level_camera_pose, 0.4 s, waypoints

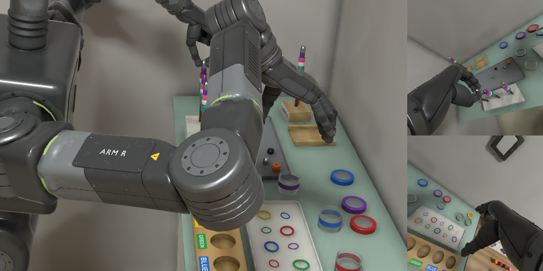R 165 529 987, 0 100 0, 100 0 7, 96, tips 15 -12 123, 21 106 124, 4 106 125, -13 107 122, -28 104 102. L 24 598 1432, 0 100 0, -97 0 -24, 5, tips 16 -36 124, 23 -57 125, 7 -56 126, -10 -43 56, -22 -42 51. Base. Camera 1584, 2 48 88, 100 -4 0
R541632497500600500600500507096t500500500i500500500m500500500r500500500l500500500 L506649608500600500403500476005t500500500i500500500m500500500r500500500l500500500 B500500500

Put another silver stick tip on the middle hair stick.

L507653606500600500403500476000t500490497i499504498m499505497r500501501l501501501
